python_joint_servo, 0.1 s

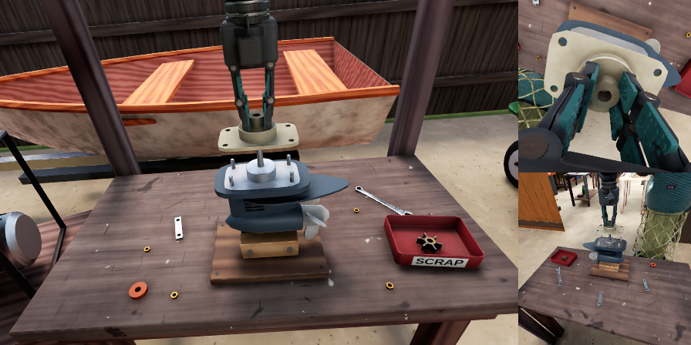R joints 136 36 35 111 -60 -59 35, 697 -218 354, 0 0 -100, 23 -97 0, 24. Torso joints 703. Base. Camera 237 -330 553, 80 20 -56, 20 -98 -7
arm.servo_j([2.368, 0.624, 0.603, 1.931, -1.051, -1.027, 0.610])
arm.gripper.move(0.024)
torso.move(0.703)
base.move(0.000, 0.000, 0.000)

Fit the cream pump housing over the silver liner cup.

arm.servo_j([2.348, 0.616, 0.590, 1.933, -1.066, -0.998, 0.617])
arm.gripper.move(0.000)
